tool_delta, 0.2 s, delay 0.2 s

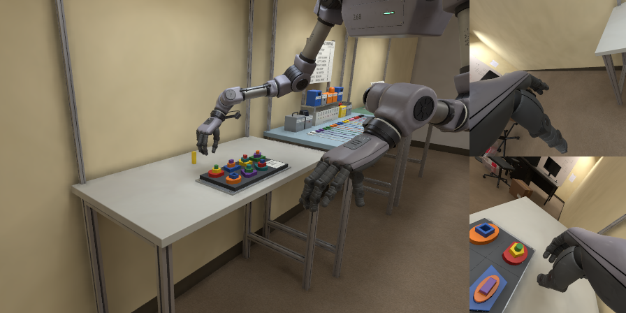R -96 387 1274, -2 100 -7, -65 -6 -76, 32, tips 15 23 124, 23 71 125, 5 70 125, -11 40 66, -27 38 59. L 196 266 564, -10 99 -8, 96 11 24, 96, tips 15 12 123, 26 -105 124, 5 -106 125, -16 -106 122, -40 -102 103. Base. Camera 1340, 1 31 95, 100 -2 0

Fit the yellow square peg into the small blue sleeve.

R402469496499496532499t500500500i500500500m500500500r500500500l500500500 L500500500500500500500 B500500500
